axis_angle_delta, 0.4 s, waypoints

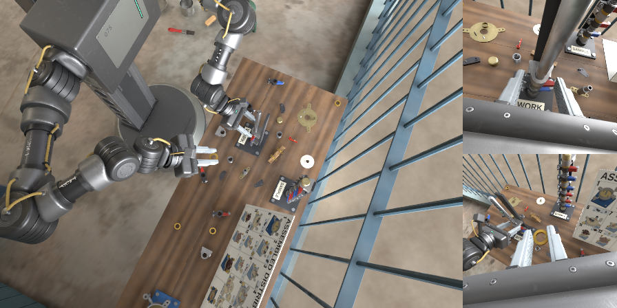R 539 -248 1129, 63 44 -64, 57 -82 0, 24. L 587 -37 893, 77 -2 -64, -2 -100 0, 49. Base. Camera 685 -430 2016, -11 23 -97, 91 42 0

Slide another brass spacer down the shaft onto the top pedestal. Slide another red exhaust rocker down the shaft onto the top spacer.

right position: 1.1 13.7 -2.1; rotation: -0.04 0.00 -1.00 5.5; gripper: 0.1
left position: -2.5 3.5 7.7; rotation: 0.01 0.06 -1.00 6.6
base: 0.0 0.0 0.0
